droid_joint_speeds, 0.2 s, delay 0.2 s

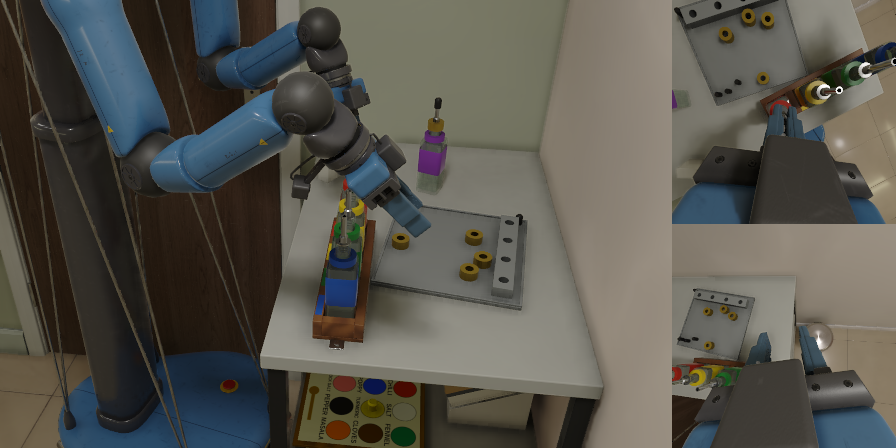R joints 14 16 113 25 -93 -30, 608 -247 291, 60 29 -74, 44 -90 0, 42. L joints -25 -5 129 -1 -99 0, 432 58 209, 39 -17 -91, -40 -91 -1, 8. Torso joints 825. Base. Camera 771 -1067 807, -26 80 -54, 94 33 2

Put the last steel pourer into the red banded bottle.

[0.00, 0.00, 0.00, 0.00, 0.00, 0.00, 0.55, 0.00, -0.01, -0.02, 0.00, 0.03, 0.00, 0.73, 0.000, 0.000, 0.000, 0.00]
